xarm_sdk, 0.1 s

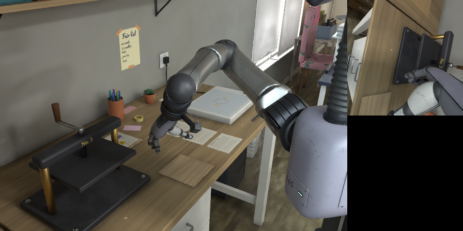R 350 -250 1107, -46 -38 -81, 89 -18 -42, 81, tips 13 -10 103, 18 89 104, 3 90 105, -11 90 102. Camera 497 522 1564, -17 -89 -43, -98 19 -1
arm.set_servo_cartesian([350.2, -249.8, 1106.6, -152.5, 24.8, 90.6])
arm.set_gripper_position(850)
arm.move_thumb(12.6, -10.4, 103.3)
arm.move_index(17.7, 89.0, 104.3)
arm.move_middle(3.3, 89.6, 105.3)
arm.move_ring(-10.5, 89.9, 102.2)

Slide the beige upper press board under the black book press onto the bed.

arm.set_servo_cartesian([325.0, -312.0, 1039.3, -132.6, 40.3, 102.8])
arm.move_thumb(12.5, -10.3, 103.3)
